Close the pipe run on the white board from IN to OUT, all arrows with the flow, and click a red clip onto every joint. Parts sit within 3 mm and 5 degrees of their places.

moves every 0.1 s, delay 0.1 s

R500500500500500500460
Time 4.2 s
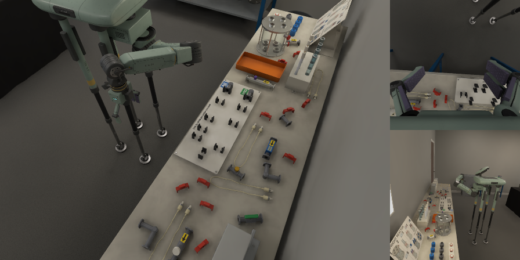C554 R426705420500600500541500591120e494669474

R503500492500500500460
R507501480500500500460
R512504465500500500460
R516508454500500500460
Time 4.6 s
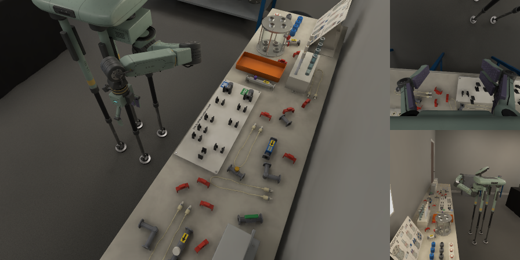C554 R428706415500600500541500591102e494669472

R518514449500499500460
R518520447499499500460
R517528451499499500463
R516536456
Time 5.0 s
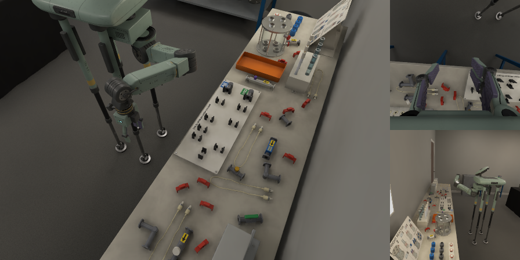C554 R435712394499600501540500592065e488673465

R513543464
R510549471
R507554478
R505558485499499499500
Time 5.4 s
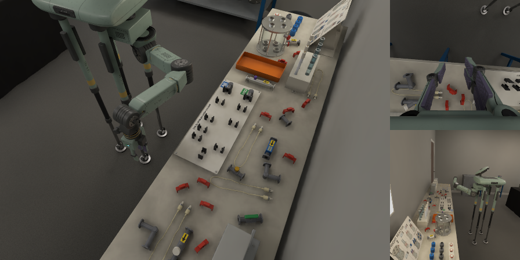C554 R440730380499600501540499592042e485682458

R503551491
R501541496
R500525499
hold
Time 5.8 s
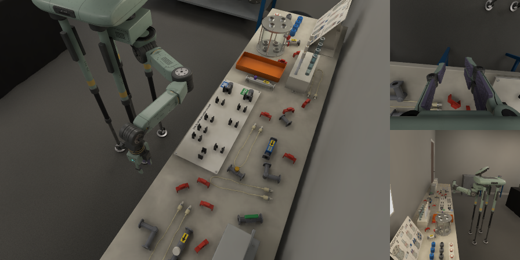C554 R441749377500600500539499592042e485692455

hold
hold
hold
B501498500
B504493500
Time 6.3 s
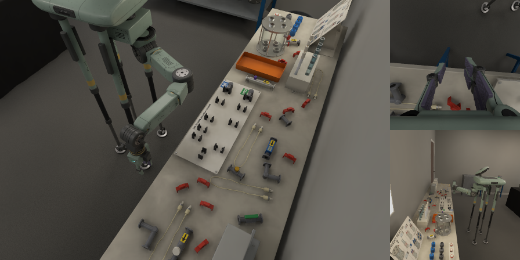C554 R441751377500600500539500592042e485694456

R500501499 B509486500
B513479500
B517473500
R500500500 B521468500
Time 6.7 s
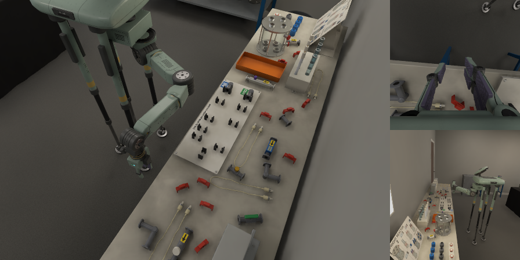C554 R442751371500600500539500592042e486694450

B524463500
B526459500
B527458500
B528457499
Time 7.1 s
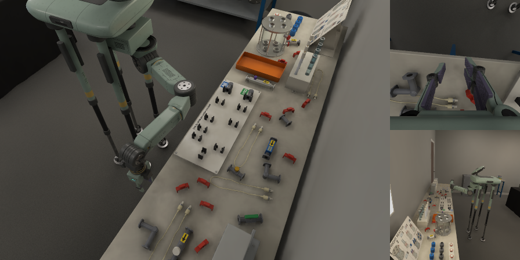C554 R444751354500600500539500592042e489694433

B528457499
B526458500
B524462500
B522466500
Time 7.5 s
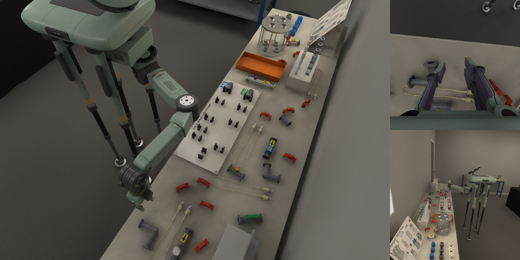C554 R447751333500600500539500592042e492694412

B519470500
B515476500
B511483500
B507490500
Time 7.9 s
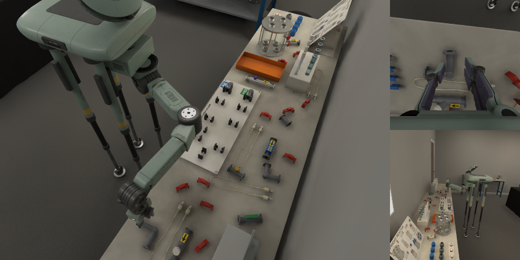C554 R449751319500600500539500592042e494694397

hold
hold
hold
hold
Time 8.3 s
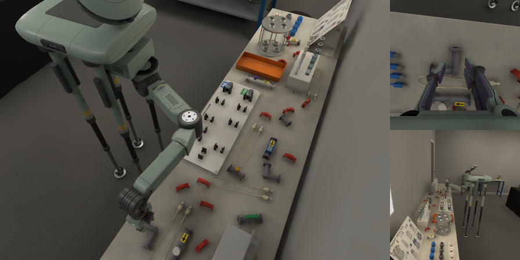C554 R450751316500600500539500592042e494694394

hold
R501512500
R501523501500501500500
R501530501
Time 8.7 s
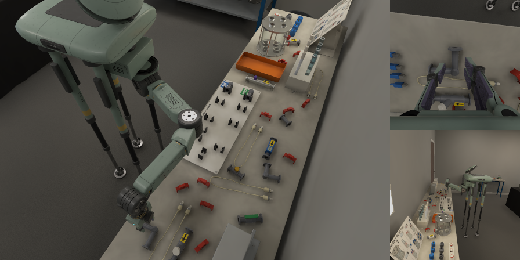C554 R450752316500600500539500592042e494694394

R500527500500501500460
R500519500500500500460
R500510500500500500460
R500503500
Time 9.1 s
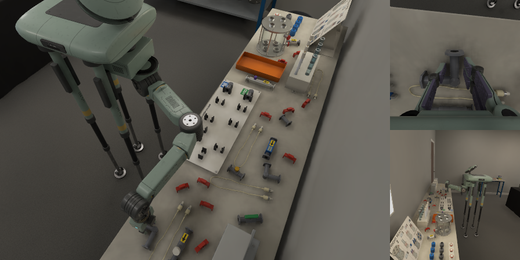C554 R450763316500600500540500592035e495700394

hold
hold
hold
R500500500
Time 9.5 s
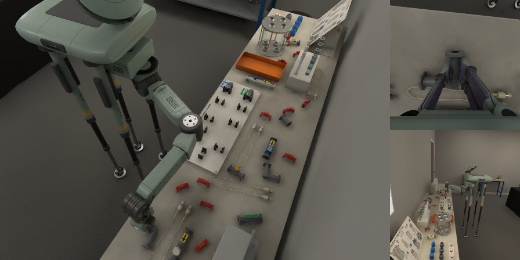C554 R450763316500600500540500592019e495700394

hold
hold
R500487500
R500474500
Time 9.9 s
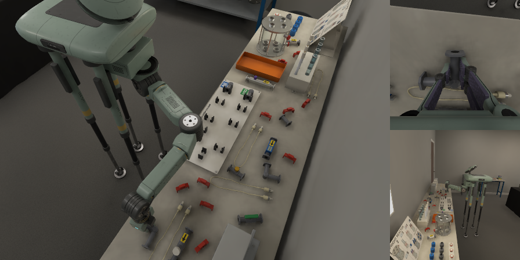C554 R450763316500600500540500592018e495700394

R501466502500496500500
R503468505500491500500
R505472509500485500500
R507477513500481500500
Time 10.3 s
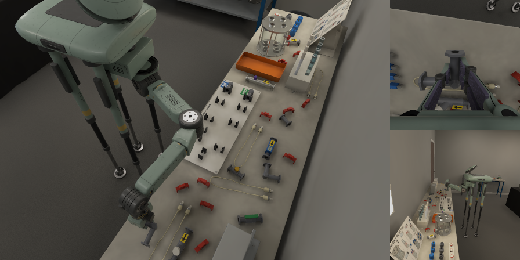C554 R450752317500600500534500594018e495694395

R508483516500480500500
R510486518500480501500
R511489519500480501500
R511491520501480500500
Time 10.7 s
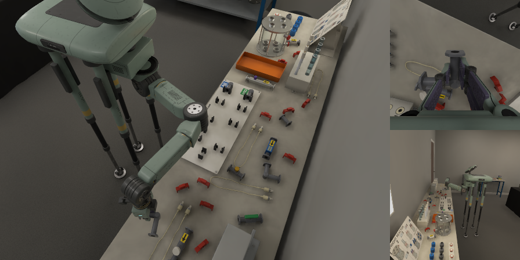C554 R454744323500600499508501600018e501689400

R511494521501480500500
R512495522500479500500
R512495522500479500500
R512496522501480500500
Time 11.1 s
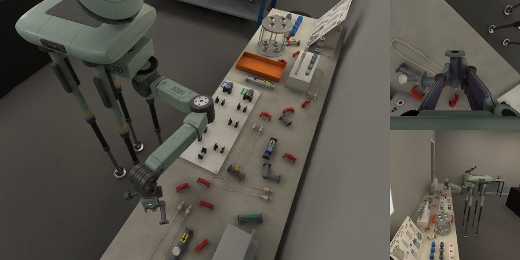C554 R458741331500600499479501598018e507686408

R512497522501480500500
R512498522500480500500
R512499522500480500500
R512499522500480500500
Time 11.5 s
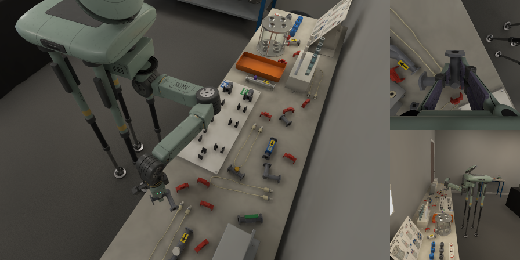C554 R463740341500600499452500588018e513684416

R512500522501480500500
R512500522501480500500
R512500522500479500500
R512499522500480500500
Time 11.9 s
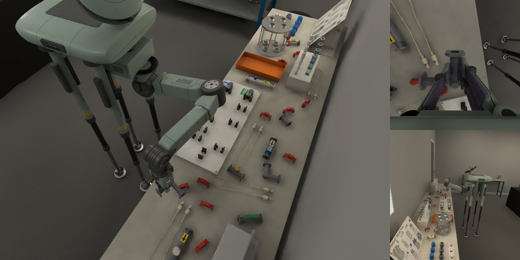C554 R468740350500600500429500570018e518681425

R512499522500480500500
R512500521501480500500
R511500522501480500500
R512500522500480500500e508498524
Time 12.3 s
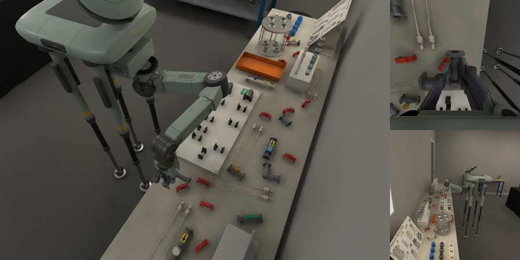C554 R473740358500600499412501547018e522679435

R512500522500480500500e507498525
R512500522500480500500
R512500522500480500500
R512499522500480500500
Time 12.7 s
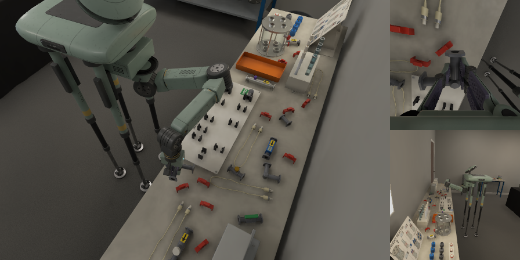C554 R478740368500600499402500520018e524677445

R512500522501480500500
R511500522501480500500
R511500522500480500500e503500525
R512500522500480500500e507512525
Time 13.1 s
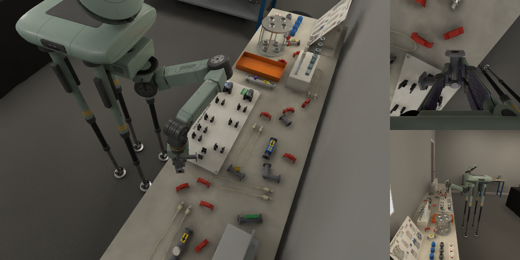C554 R483740377500600500400500492018e525675456

R512500521500480500500e506513524
R512501521501480500500e502504525
R512500522501480500500
R512500522501480500500
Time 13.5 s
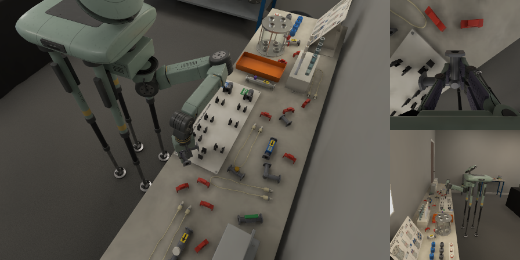C554 R488740386501600499407500463018e527678467

R512501522500480500500
R511503522500481500500
R511504522500481500500
R512504521501480500500
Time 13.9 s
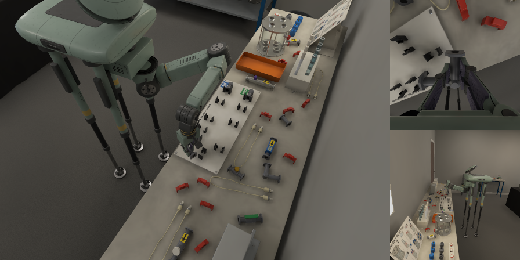C554 R492741395500600500421500438018e526676479

R512506521501480500500
R511509520500481500500
R508514516500483500500
R506516510500486500500
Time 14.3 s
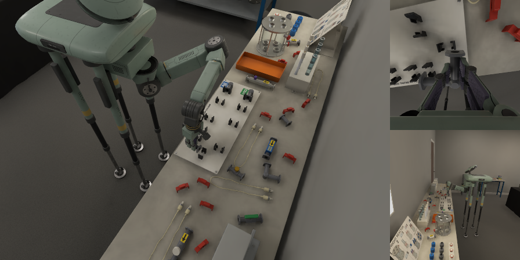C554 R497743403500600500441500419018e523675490

R503515505
R501510502500497500500
R500506500
R500504500
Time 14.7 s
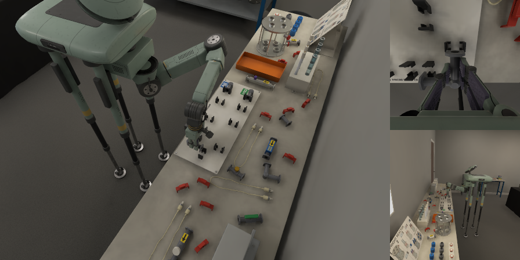C554 R499749406500600500452500412018e523676493

R500502500
hold
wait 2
R501501499
R502503499
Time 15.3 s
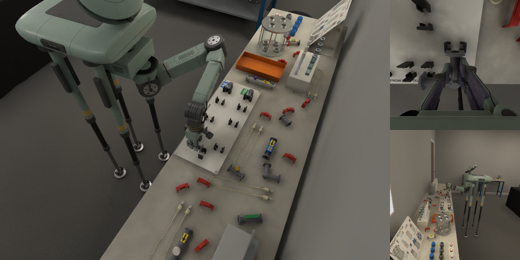C554 R499750406500600500453500412018e523677492

R502505499
R501506499
R500506500
R499505500
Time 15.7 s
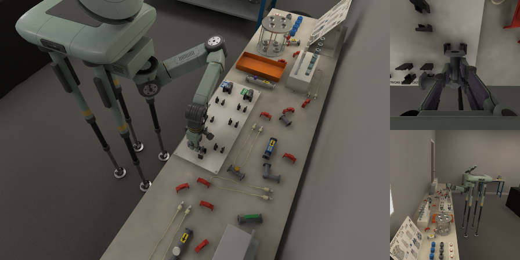C554 R499752406500600500453500412018e523678492

R499505500
R500506500
R500506500
R500506500
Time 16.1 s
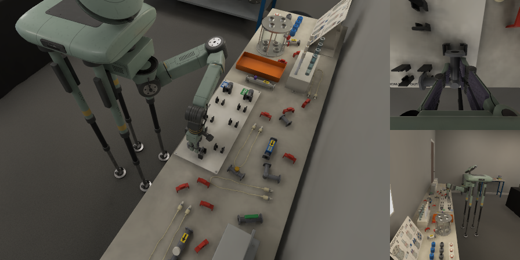C554 R499754406500600500453500412018e524679492

R500506500
R500506500
R500506500
R500506500
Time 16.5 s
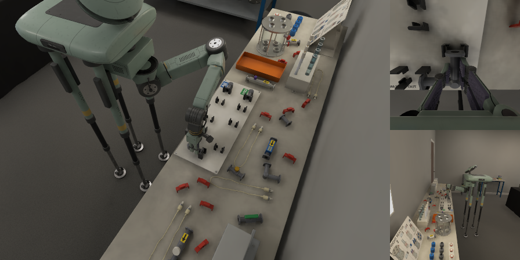C554 R499757406500600500453500412018e524680491

R500506500
R500506500
R500505500
R500504500
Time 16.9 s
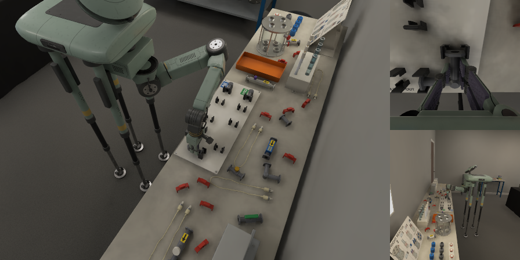C554 R499760406500600500453500412018e525681491

hold
hold
R500501500500500500516
hold
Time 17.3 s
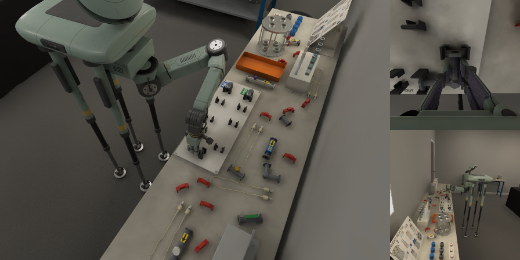C554 R499760406500600500453500412018e525681491

hold
hold
hold
hold
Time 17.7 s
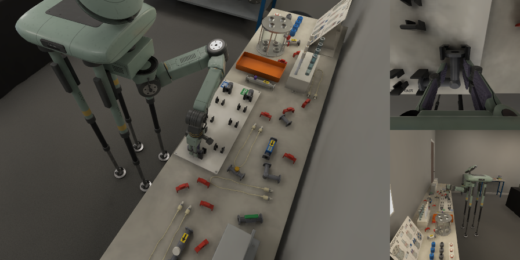C554 R499761406500600500453500412035e525681491

R500496500
R500484500
R502471497500499500514
R508462489499497501500
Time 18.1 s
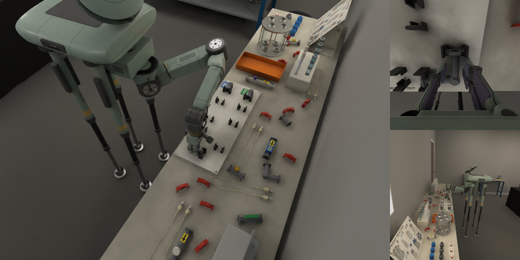C554 R499756406500600500453500412035e524680491

R516462479499495501500e499489489
R525471466498492501500e504495478
R530482457498491501500
R533492453498491501500
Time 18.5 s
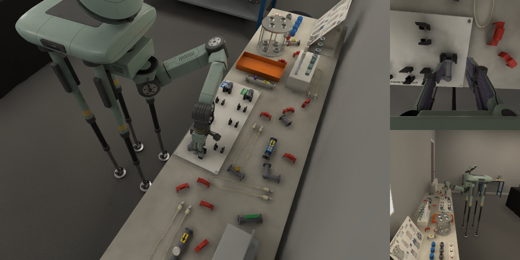C554 R507743396499600498460497408049e524676487

R535496451497491501500
R535499451497490500500
R534501452497490500500
R534501452497490500500
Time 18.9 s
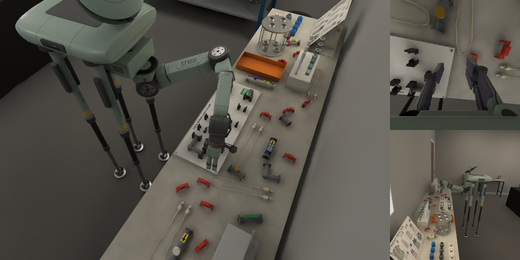C554 R520741376498600495473494404049e527677472

R535501452496490500500
R535501452496491499500
R535502452497491499500
R534501452497491499500
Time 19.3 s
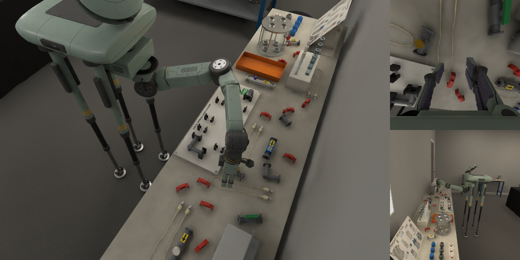C554 R534741357498600490486490402049e527680455

R535501451497490499500
R535501452496490499500
R534502454496491499500
R529504460497493499500
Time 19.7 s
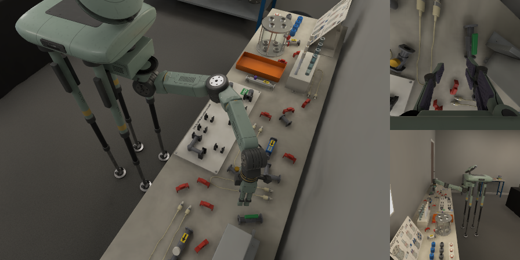C554 R549741337498599486499486401049e523685434

R522505470498495498500
R512507483499497498500
R505508494
R501507499
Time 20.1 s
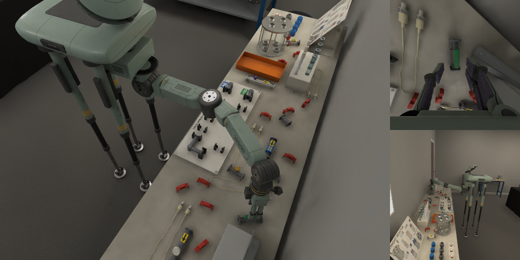C554 R556743327500599485505485401049e515690417

R501505500
hold
hold
hold
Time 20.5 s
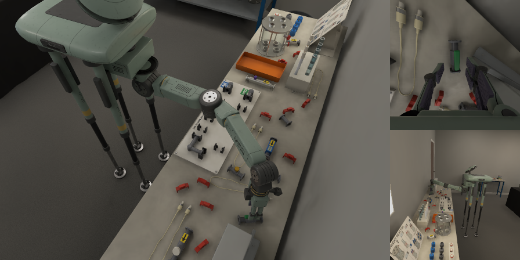C554 R556745327501599484505484401049e516691418

R501510498500499500500
R502521497500498500500
R502532495
R501535495
R500532495
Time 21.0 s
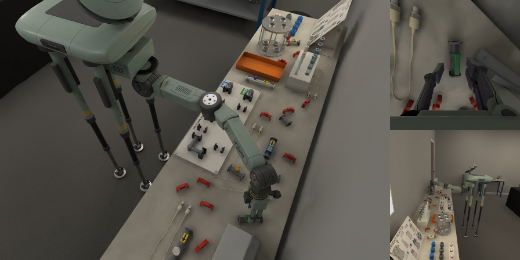C554 R556752326501599484507484401049e516694416

R500524496500499500460
R500513497500499500460
R500507499500500499460
R501503500500500499460
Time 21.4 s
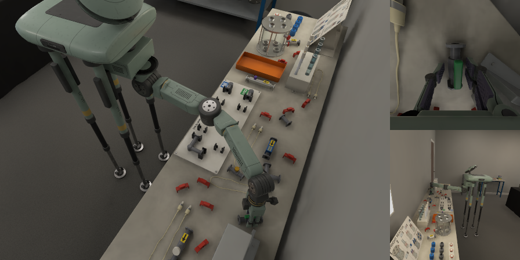C554 R556762324501599485508485401044e515700414

R501501500500500500464
hold
R500500500
hold
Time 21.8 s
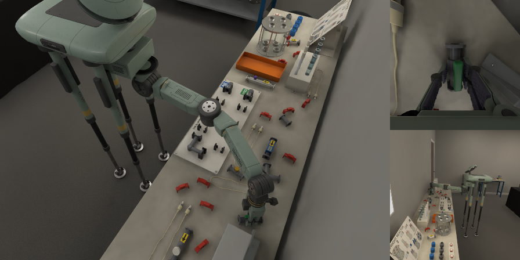C554 R557763324501599485507484401030e515700414

hold
R500487500
R500473501
R499458508500498500500
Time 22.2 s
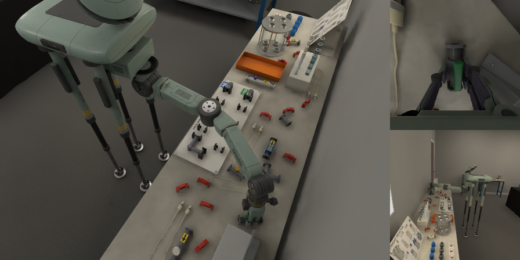C554 R557762324501599485507485401029e515699414

R498454518500495500500
R497458533500493500500
R496469547500491501500
R495481556500491501500
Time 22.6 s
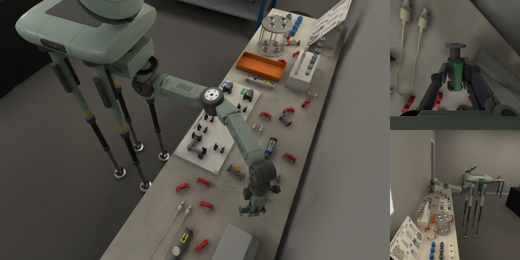C554 R556745331503599484513484402029e519689424

R494489558500491501500
R493494559501491501500
R494497559501490501500
R494499559501490501500
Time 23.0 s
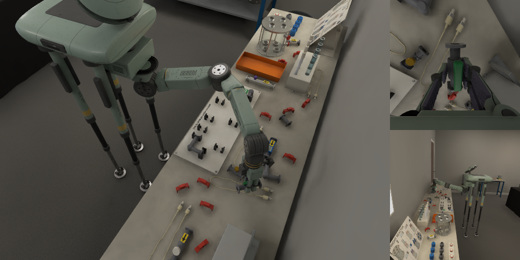C554 R554739354505599484525484405029e527680450

R494500559500491501500
R494501558500491501500e496495556
R494501558500491501500e492495555
R494501559501491501500e491503555
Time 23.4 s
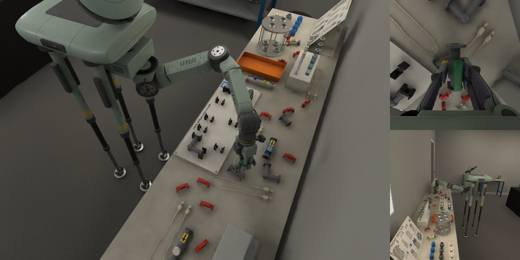C554 R551739378507599485538483409029e526676475

R494500559501491501500e489509555
R495500559500490501500e485508554
R495500559500490501500e479502553
R494500558500491501500
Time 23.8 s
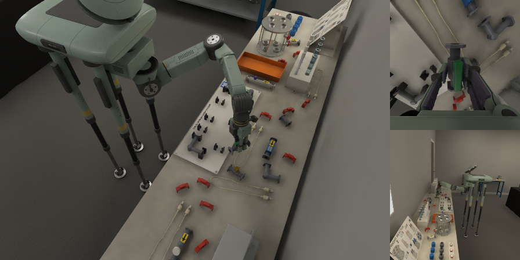C554 R549739402509599486550484415029e521677498

R494501559501491501500
R495500558501491501500
R495500558501491500500
R494500558500491500500
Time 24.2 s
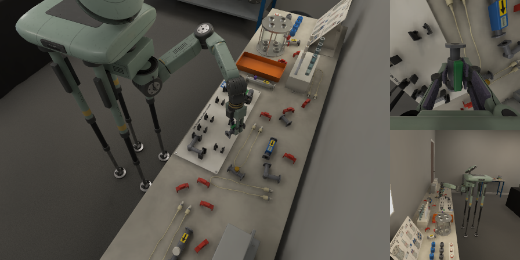C554 R547739426510599487561484422029e509677518

R494500559500490501500
R494500559500490501500
R494500559501491500500
R495500558501491500500e456507531
